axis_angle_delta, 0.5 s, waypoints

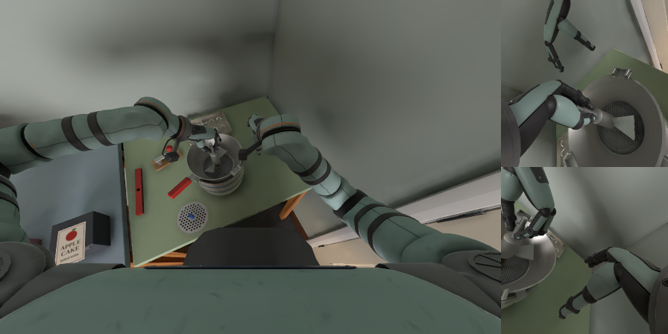R 428 -12 234, 19 6 -98, 95 26 20, 81, tips 13 -10 103, 18 89 104, 3 90 105. L 408 124 202, 4 -2 -100, -50 87 -4, 4, tips 13 -30 104, 21 -47 105, 5 -48 105. Base. Camera 95 1 640, 49 0 -87, 0 -100 0

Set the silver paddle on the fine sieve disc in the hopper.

right thumb: 0.0 0.0 0.0
left position: 0.0 0.0 -1.5; rotation: -0.96 -0.25 -0.13 0.1; gripper: 0.0; thumb: 0.1 -1.0 -0.3; index: -0.1 0.5 -0.2; middle: 0.0 0.6 -0.3
base: 0.0 0.0 0.0
